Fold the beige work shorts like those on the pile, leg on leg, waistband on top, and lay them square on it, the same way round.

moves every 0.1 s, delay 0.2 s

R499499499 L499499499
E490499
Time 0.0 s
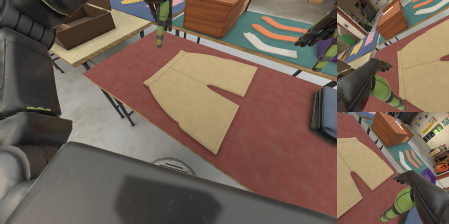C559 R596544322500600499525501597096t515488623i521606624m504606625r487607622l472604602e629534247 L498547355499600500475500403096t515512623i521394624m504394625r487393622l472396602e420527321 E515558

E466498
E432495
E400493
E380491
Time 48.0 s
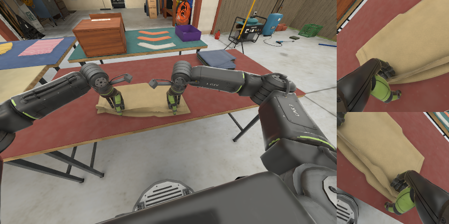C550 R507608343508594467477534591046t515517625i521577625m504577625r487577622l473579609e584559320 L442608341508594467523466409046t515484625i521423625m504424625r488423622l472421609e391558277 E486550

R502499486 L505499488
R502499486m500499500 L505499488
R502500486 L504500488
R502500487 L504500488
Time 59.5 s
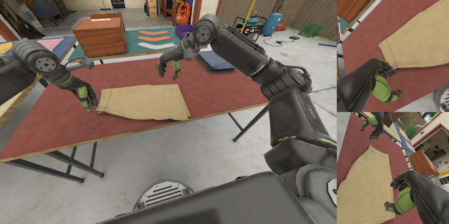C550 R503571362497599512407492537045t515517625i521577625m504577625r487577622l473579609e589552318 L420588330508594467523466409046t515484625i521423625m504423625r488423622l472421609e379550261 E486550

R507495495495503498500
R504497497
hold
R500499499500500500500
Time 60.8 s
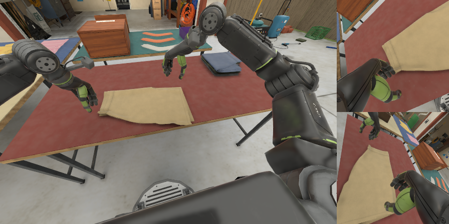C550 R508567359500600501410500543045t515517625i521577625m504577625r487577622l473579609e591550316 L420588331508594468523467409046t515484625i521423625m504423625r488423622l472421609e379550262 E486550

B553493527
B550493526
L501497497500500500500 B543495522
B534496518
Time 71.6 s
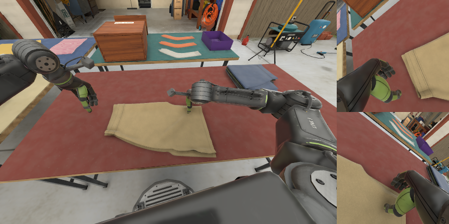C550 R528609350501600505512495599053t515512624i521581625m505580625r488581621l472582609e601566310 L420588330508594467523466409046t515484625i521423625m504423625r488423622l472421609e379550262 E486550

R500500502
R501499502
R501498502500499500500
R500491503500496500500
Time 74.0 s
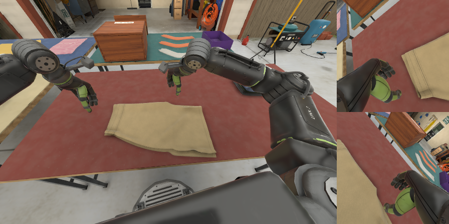C550 R508585357500600500458500591052t515513624i521580625m504580625r488581621l472583609e591556317 L420588330508594467523466409046t515484625i521423625m504423625r488423622l472421609e379550261 E486550

R475498498500493499500e481496509 L502500493503510498500
R473499498500492499500e479496509 L502501493503511498500
R471499497499492500500e476497509 L503501493504512498500
R470500497499491500500 L504501493504513498500
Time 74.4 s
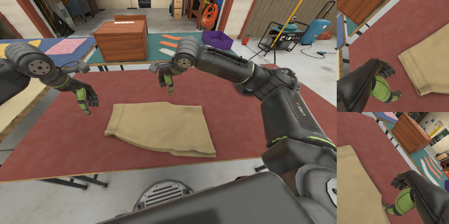C550 R498584356501600500449501586052t515513624i521580625m504580625r488581621l472583609e584554321 L421588328506595470509469405050t515485625i521421625m504421625r488420622l472418609e377551258 E486550

R469501497500490499500 L504502492504514498500
R468501497500490499500 L504502492505515497500
R468501497500490500500 L504503491505515497500
R468502497500489500500 L504503491504515497500
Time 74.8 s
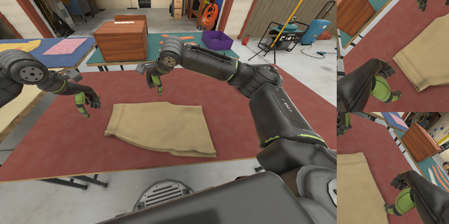C550 R486585355502600499439502579052t515513624i521580625m504580625r488581621l472583609e573554324 L422589325504596474492474404050t515485625i521421625m504421625r488420622l472418609e375553253 E486550

R469504496500489499500 L505504492504516498500
R469505496499489499500 L506504493505516497500
R470505497499489500500 L506505492505516497500
R471506497500489500500 L506505492505517497500
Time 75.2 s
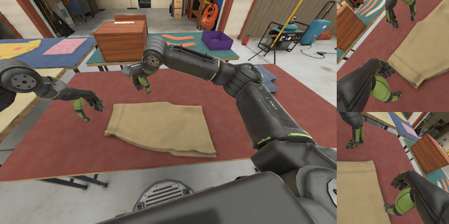C550 R471587354504600499426504567052t515513624i521580625m504580625r488581621l472583609e562555326 L424591322502598480466482408050t515485625i521421625m504421625r488420622l472418609e373555248 E486550

R472507496500488500500 L506506493505517497500
R473508496500488499500 L506506493505517497500
R475508497500489499500e475500498 L506507493505516497500e498502492
R476509496500489500500 L506507494505516497500
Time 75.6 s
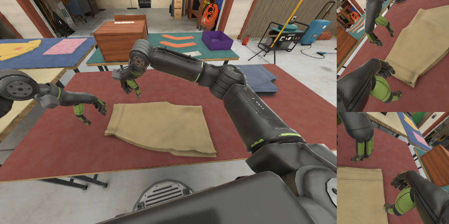C550 R458590353505600498415506553052t515513624i521580625m504580625r488581621l472583609e550556327 L427594319503599487443491418050t515485625i521421625m504420625r488420622l472418609e372558244 E486550

R478509497500489500500 L507507494505516498500
R480510497499489500500 L507508494505516498500
R482510497499490500500 L507508495505516497500
R483510496500490499500 L506508496504515497500
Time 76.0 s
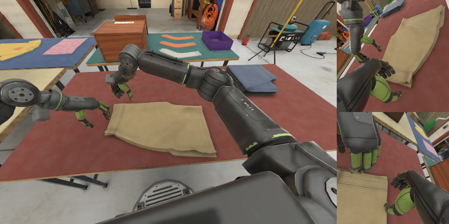C550 R447595352507600499408507538052t515513624i521580625m504580625r488581621l472583609e540557326 L429598317504600494425499434050t515485625i521421625m504420625r488420622l472418609e371560241 E486550

R484510496500490499500 L506507496504514498500
R486510497500491500500 L506507496504513498500
R489511497500492500500e485500495 L506507496504512498500
R491511497500492500500e486497496 L506507496503512498500
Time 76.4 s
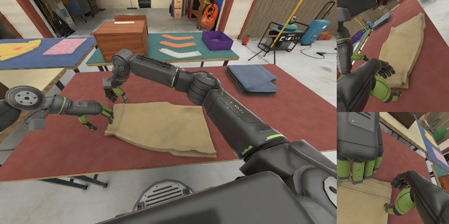C550 R440599351509600499404509525052t515513624i521580625m504580625r488581621l472583609e530559323 L431601316507600498413505450050t515485625i521421625m504420625r488420622l472418609e371563241 E486550

R491509497500493500500e486498495 L506506497503511499500
R493508497499494500500e486500495 L505506498503509499500
R494506497500494500500e489500495 L504505498503508499500
R498504499e493499498
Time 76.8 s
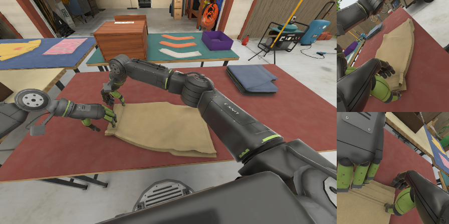C550 R435605350509600499401509512052t515513624i521580625m504580625r488581621l472583609e525559321 L434605314510599502406511468050t515485625i521421625m504420625r488420622l472418609e372565242 E486550

R500500499500499500500e495499499 L502500499
L502498499500500500500
R501498499
hold
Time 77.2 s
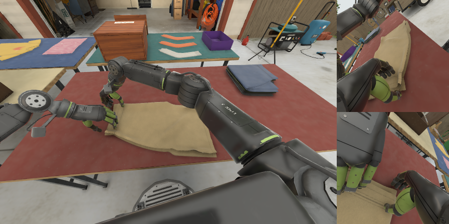C550 R434606350510600499401510508052t515513624i521580625m504580625r488581621l472583609e522559320 L434606314512599503404512474050t515485625i521421625m504421625r488420622l472418609e373566242 E486550

hold
R502499500 L501499500
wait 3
R501501499 L501501499
R501504499 L501504499
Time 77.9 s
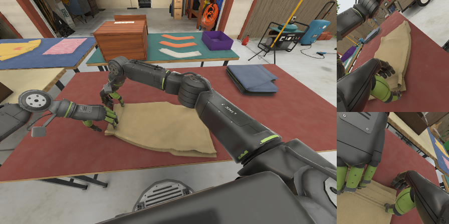C550 R434606350509600499401509508052t515513624i521580625m504580625r488581621l472583609e522559320 L434606314512599503404512474050t515485625i521421625m504420625r488420622l472418609e373566242 E486550

R500506499e498498499 L501506500
R500507500e497497499 L501507500
R500506500 L501508499
R500507499 L501508499
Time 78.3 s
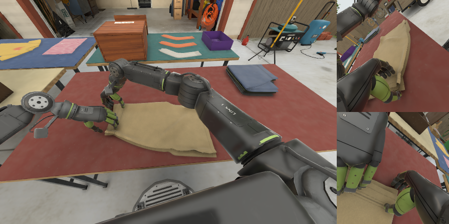C550 R434608350510600499401510508052t515513624i521580625m504580625r488581621l472583609e522559320 L434608314512599503404512474050t515485625i521421625m504421625r488420622l472418609e373567242 E486550

R500506499 L501506500
R501505499 L501504500
R501503499 L501502499
hold
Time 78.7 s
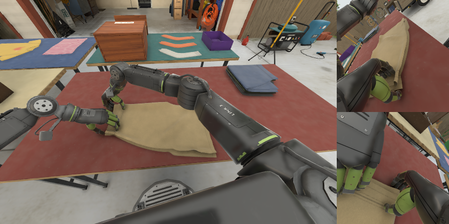C550 R433612350509600499401509508053t515513624i521580625m504580625r488581621l472583609e521560319 L435612314512599503404512474050t515486625i521421625m504421625r488420622l472418609e373568242 E486550

hold
R502501500t500506500i500495500m500495500r500495500l500494500 L502502500t500495500i500505500m500505500r500505500l500505500
R504501499 L503502500
R505501499m500495500r500495500l500494500 L504502500i500505500m500505500r500505500l500505500
R505501500t500504500i500496500m500495500r500495500l500494500 L505502500t500494500i500505500m500505500r500505500l500505500
